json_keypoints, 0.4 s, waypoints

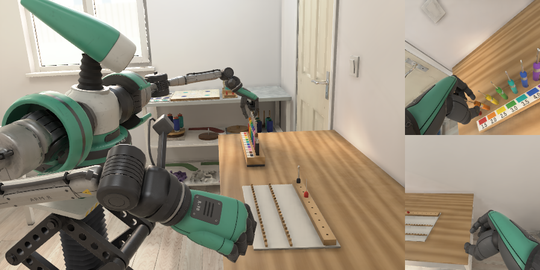R 512 -387 210, 1 60 -80, 100 -3 -1, 13, tips 15 27 124, 15 67 126, 6 44 74, -10 41 66, -21 39 60. L 418 733 136, 0 0 -100, -98 -21 0, 7, tips 15 -31 124, 15 -62 125, 6 -44 74, -10 -40 66, -22 -39 60. Base. Camera 603 -880 522, -24 93 -28, 97 24 -5
{"right": {"points": [510.6, -459.7, 306.2, 495.7, -386.9, 210.5, 529.1, -388.0, 210.3], "thumb": [15.3, 26.9, 124.3], "index": [15.4, 66.7, 125.6], "middle": [6.5, 43.8, 74.0], "ring": [-9.7, 40.5, 65.7], "little": [-21.3, 39.1, 59.5]}, "left": {"points": [417.9, 733.0, 255.8, 404.5, 729.7, 135.9, 430.9, 735.5, 135.8], "thumb": [15.0, -30.9, 124.0], "index": [15.3, -62.4, 125.0], "middle": [6.5, -43.6, 74.4], "ring": [-9.7, -40.4, 66.0], "little": [-21.5, -38.8, 59.5]}, "base": [0.0, 0.0, 0.000]}

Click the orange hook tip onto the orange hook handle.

{"right": {"points": [510.7, -459.8, 306.2, 495.7, -387.1, 210.4, 529.2, -388.1, 210.3], "thumb": [15.2, 27.0, 124.3], "index": [14.8, 66.2, 125.3], "middle": [6.4, 43.7, 74.0], "ring": [-9.8, 40.6, 65.6], "little": [-21.1, 39.1, 59.6]}, "left": {"points": [416.6, 733.3, 256.5, 406.6, 730.7, 136.5, 426.2, 735.0, 136.5], "thumb": [15.0, -36.9, 124.0], "index": [15.5, -56.9, 125.1], "middle": [6.6, -43.5, 74.8], "ring": [-10.2, -40.2, 66.0], "little": [-21.3, -38.8, 59.8]}, "base": [-0.1, 0.0, 0.000]}
